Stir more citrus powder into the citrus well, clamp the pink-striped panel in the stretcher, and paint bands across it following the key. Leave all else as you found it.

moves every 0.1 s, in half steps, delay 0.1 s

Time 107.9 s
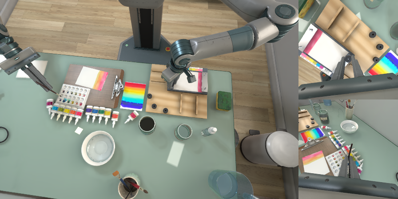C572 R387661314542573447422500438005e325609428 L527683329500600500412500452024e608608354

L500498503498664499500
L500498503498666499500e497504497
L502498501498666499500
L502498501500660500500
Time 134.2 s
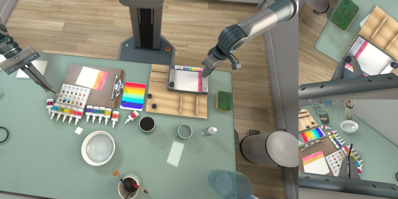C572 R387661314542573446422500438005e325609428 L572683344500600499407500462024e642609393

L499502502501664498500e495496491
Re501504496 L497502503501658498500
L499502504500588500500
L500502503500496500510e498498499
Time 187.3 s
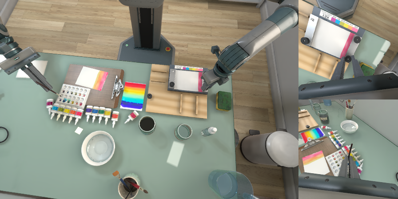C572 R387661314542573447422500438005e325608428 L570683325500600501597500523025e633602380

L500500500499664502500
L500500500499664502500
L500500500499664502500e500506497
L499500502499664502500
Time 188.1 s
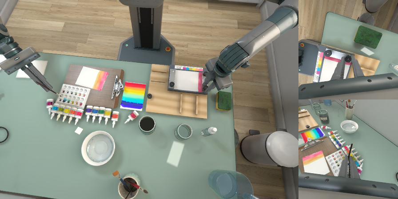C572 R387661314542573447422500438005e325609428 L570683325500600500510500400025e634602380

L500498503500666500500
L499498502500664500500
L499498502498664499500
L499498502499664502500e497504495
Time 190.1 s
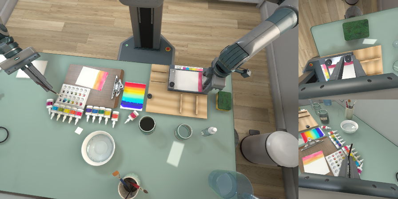C572 R387661314542573447422500438005e325608428 L570683325500600500493500400032e634602380

L502498501500336500500e497498495
L502498501500336500500
L500498503500336500500e498490499
L500500503500336500500
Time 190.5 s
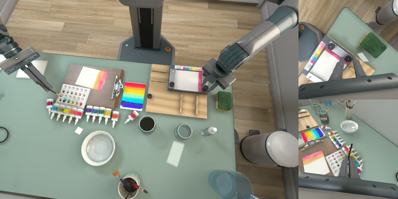C572 R387661314542573447422500438005e325608428 L570683324500600500570500429032e633602380

L499498502500336500500
L500498500500336500500
L500498500500334500500e497496495
L502498501500334500500
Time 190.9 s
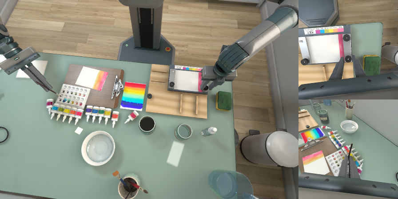C572 R387661314542573447422500438005e325609428 L570683324500600500599500517032e633602380

L500498503500334500500
L500500503500336500500e498494499
L500500503502336501500
L502498501502336501500
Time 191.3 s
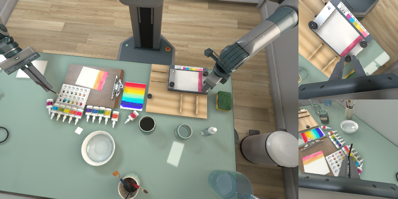C572 R387661314542573447422500438005e325608428 L570683325500600500561500580032e633601380

L500496500500364500500
L500498503500410500500
hold
hold
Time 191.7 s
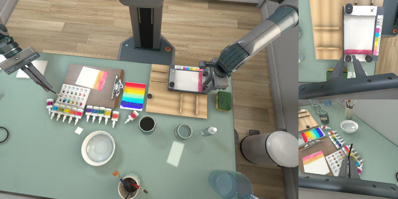C572 R387661314542573447422500438005e325608428 L570683324499600500491500600032e633601380

hold
hold
L502498501500508500486
L502498501500546500500e495492496
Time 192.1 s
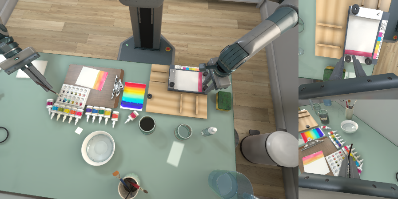C572 R387661314542573447422500438005e325608428 L570683325499600500484500599032e634601380

L502498501500592500500
L502498501500630500500
L500498500500648500493
L500498500498656499500e498500496
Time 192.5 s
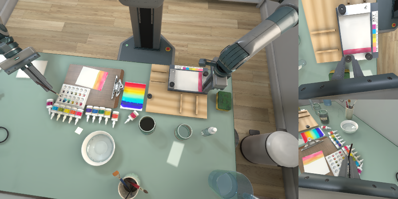C572 R387661314542573446422500438005e325609428 L570683325499600500527500596023e633601380

L500498500497658500490
L500498500497660500500
L500498500497660500500
L500500500499660502500e500500500
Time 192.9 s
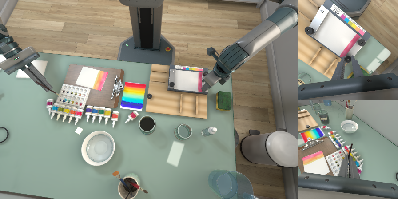C572 R387661314542573447422500438005e325608428 L570683325500600500589500546023e633602380

L500500500499660502500
L500502500499660502500
L500502500499660502500
L500502500499660502500e498506496
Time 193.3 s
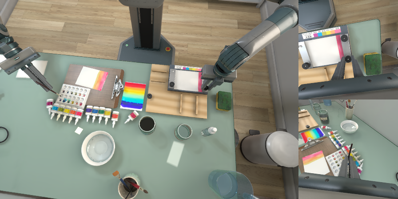C572 R387661314542573446422500438005e325609428 L570683325500600500594500465023e633602380

L500504500499662502500
L499504502499662502500e498502496
L499506502499662502500
L499506502499660502500
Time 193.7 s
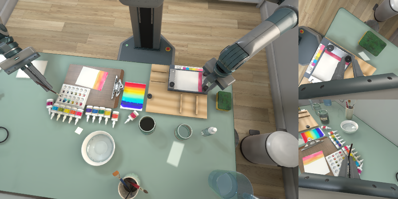C572 R387661314542573447422500438005e325608428 L570683325500600500547500412023e633602380

L499506502499660502500e500500500
L499508502499654502500
L499508502499630502500
L499508502499602502500
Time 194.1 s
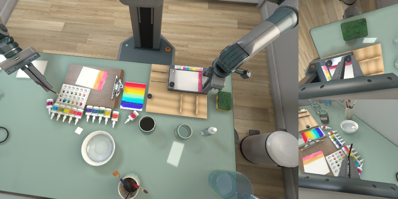C572 R387661314542573447422500438005e325608428 L570683325500600500467500406023e633602380

L499508502499580502500
L500508503499568502500
L500508503499564502500
L500508503499564502500
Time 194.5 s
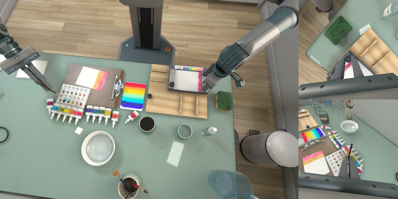C572 R387661314542573446422500438005e325608428 L570683324500600500423500436023e634603380

L500508503500564500500e498498499
L500508503500562500500
L500508503500562500500
L500508503500562500500
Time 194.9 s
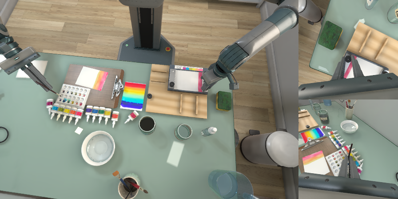C572 R387661314542573446422500438005e325609428 L570683324500600500408500461023e633603380

L500508503500564500500
L500508503500562500500
L500508503500552500500
L502500501500488500500
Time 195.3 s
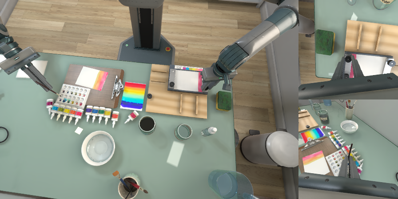C572 R387661314542573446422500438005e325609428 L570683324500600500400500491023e634603380

hold
hold
hold
hold
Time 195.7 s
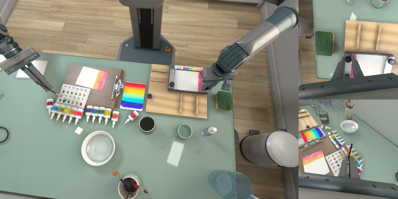C572 R387661314542573447422500438005e325609428 L570683324500600500401500489023e634604380

L500498503500494500510
L500498503500496500509
hold
hold
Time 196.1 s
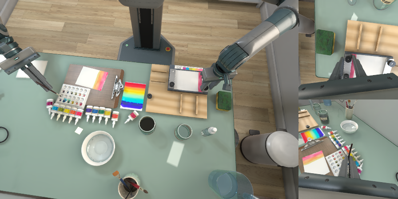C572 R387661314542573447422500438005e325609428 L570684324500600500401500486032e634604380

L497492500500496500516
L493474499500492500500
L474462497500476500500e482480480
L440466492500442500500e460470457
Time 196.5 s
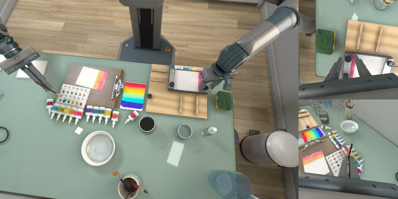C572 R387661314542573447422500438005e325609428 L570683324500600500401500484048e633603380

L404478488500408500500
L381490485500384500500
L369496483500374500500
L363498483499370502500e402476412
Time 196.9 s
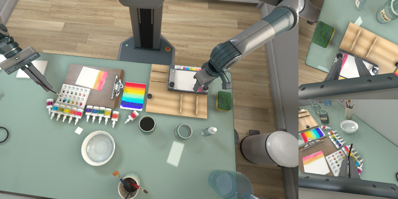C572 R387661314542573446422500438005e325609428 L556678322501600500418500443048e623598369

L363498483499368502500e395476414
L362498482499364502500e390476417
L359500482500362503500e381480421
L356500483500360503500
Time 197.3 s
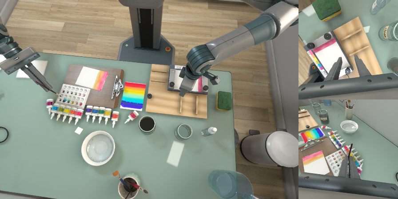C572 R387661314542573447422500438005e325609428 L538678319501600500464500407048e612595359

L355500481499358502500
L356498483499360502500
L362498482499366502500
L384498487499386502500e391488459
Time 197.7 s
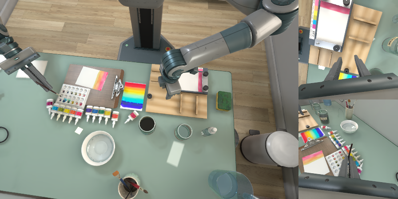C572 R387661314542573447422500438005e325609428 L516679316500600500536500407048e593593348

L408500489499410502500e410490470
L443500494499440502500
hold
L490498500
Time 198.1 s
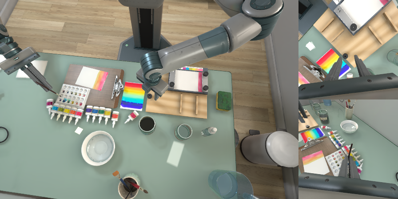C572 R387661314542573447422500438005e325609428 L500679314500600500580500439048e577591342

hold
hold
hold
L500508510500500500486
